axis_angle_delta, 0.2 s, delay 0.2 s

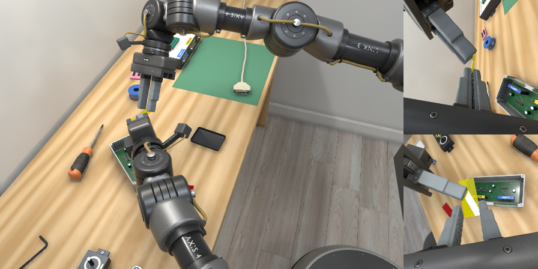R 742 -108 182, 5 65 -76, 87 -40 -29, 24. L 742 -67 173, 49 -84 -25, -26 14 -96, 1. Camera 458 441 747, 17 -64 -75, -97 -24 -1

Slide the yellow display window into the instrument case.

right position: 0.0 0.0 0.0; gripper: 3.7
left position: 0.0 0.0 0.1; rotation: -0.80 -0.57 0.21 0.1; gripper: 0.0
